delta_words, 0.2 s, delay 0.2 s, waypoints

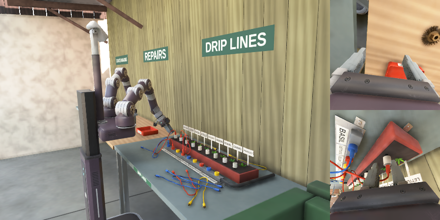R 34 517 1933, 56 80 -21, 34 1 94, 32. L -320 481 2230, 0 100 0, -46 0 89, 94. Base. Camera 636, -1 17 99, 100 4 0

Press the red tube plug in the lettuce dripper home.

R right 20 down 9 near 7 tipaway 0 L right 0 B500500500
